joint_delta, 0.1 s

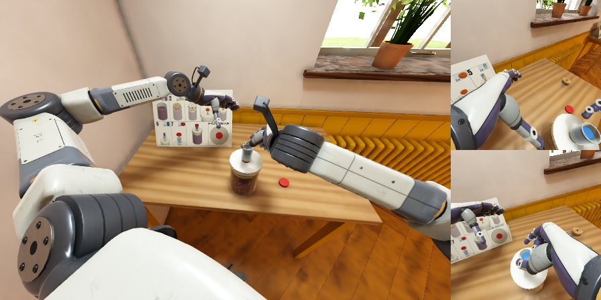R joints 81 7 -78 112 38 -77 121, 463 200 260, 3 69 -72, 100 -4 0, 24, tips 15 20 125, 15 75 126, 6 43 73, -10 41 64, -22 40 58. L joints 127 84 -123 108 106 -41 40, 543 331 260, 8 -63 -77, -99 -13 0, 96, tips 15 31 112, 21 -125 112, 4 -125 113, -12 -126 110, -29 -121 89. Torso joints 663. Base. Head 36 44. Camera 117 48 578, 58 42 -70, 58 -81 0

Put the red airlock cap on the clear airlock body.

R515534512533520482511517t500489500i500511500m500500500r500500501l501500502 L501499500501498499503500t500500500i500500500m500500500r500500500l500500500 B500500500 E499500
